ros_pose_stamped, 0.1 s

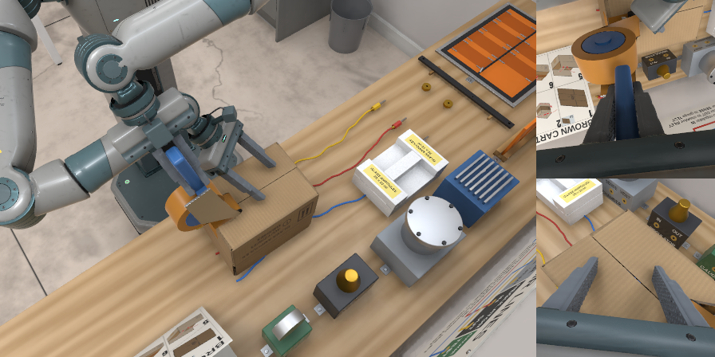R 597 9 205, 56 41 -72, 59 -81 0, 80. L 611 -159 387, 43 16 -89, 3 98 20, 22. Base. Camera 981 -294 1053, -39 32 -87, 61 79 2
right_pose: {position: {x: 0.5975, y: 0.0093, z: 0.2051}, orientation: {x: -0.882, y: -0.289, z: -0.355, w: 0.116}}
right_gripper: {position: 0.0796}
left_pose: {position: {x: 0.6109, y: -0.1586, z: 0.3869}, orientation: {x: 0.036, y: 0.971, z: 0.092, w: 0.219}}
left_gripper: {position: 0.0218}
base: {forward: 0.0000, left: 0.0000, turn_left: 0.000}

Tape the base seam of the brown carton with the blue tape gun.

right_pose: {position: {x: 0.5976, y: 0.0074, z: 0.2013}, orientation: {x: -0.885, y: -0.286, z: -0.350, w: 0.113}}
right_gripper: {position: 0.0676}
left_pose: {position: {x: 0.6123, y: -0.1576, z: 0.3809}, orientation: {x: 0.034, y: 0.972, z: 0.081, w: 0.216}}
left_gripper: {position: 0.0000}
base: {forward: 0.0001, left: -0.0001, turn_left: 0.000}
